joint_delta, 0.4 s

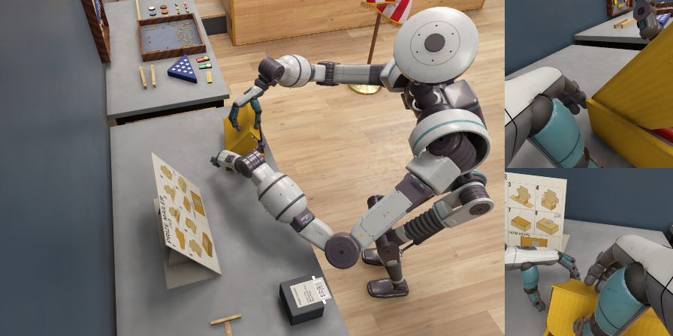R joints 83 44 -39 111 62 -76 50, 762 -123 191, -6 42 -90, 99 13 -1, 53, tips 21 21 154, 30 94 154, 6 94 154. L joints 78 28 -44 96 54 -60 30, 826 -15 55, -3 -43 -90, -92 36 -14, 99, tips 22 2 154, 30 -117 155, 6 -118 154. Torso joints 379. Base. Camera 675 1175 1303, 4 -69 -72, -100 -3 -2

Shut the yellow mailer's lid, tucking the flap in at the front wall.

R378547529602350655526497t499503499i500500500m500500501 L493484492513467497526501i500500500m500500500 B500500500
